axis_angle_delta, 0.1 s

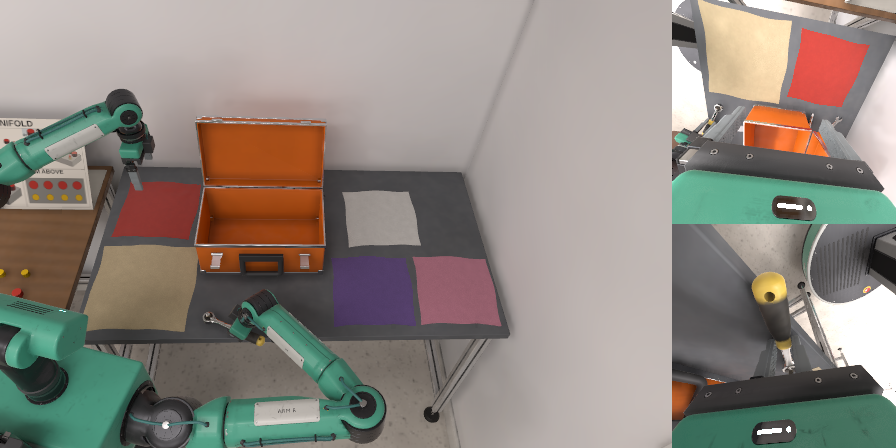R 407 -247 21, 8 42 -91, -98 17 0, 22. L 642 78 339, -1 0 -100, 97 25 -1, 110. Base. Camera -210 -582 1329, 63 8 -77, 22 -97 8

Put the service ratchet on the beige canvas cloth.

right position: 0.1 0.1 0.9; rotation: 0.08 -0.45 0.89 0.1; gripper: 0.0
left position: 0.0 0.0 0.0
